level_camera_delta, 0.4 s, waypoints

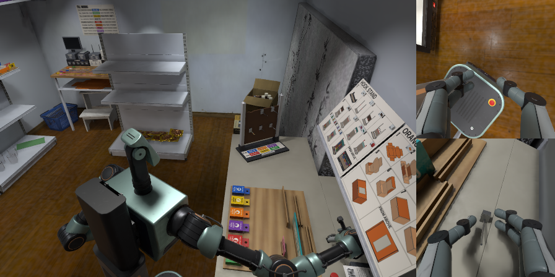R 534 1021 757, 5 75 66, 95 -24 21, 31, tips 0 -25 146, 12 23 147, -12 24 146. L -495 1307 929, -32 93 -17, 11 22 97, 39, tips 0 29 146, 12 -28 146, -12 -28 147. Base. Camera 1878, -2 55 84, 100 3 0

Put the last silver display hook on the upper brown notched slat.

R502527525500500500499t500500500i500500500m500500500 L500500500500500500501t500500500i500500500m500500500 B500500500
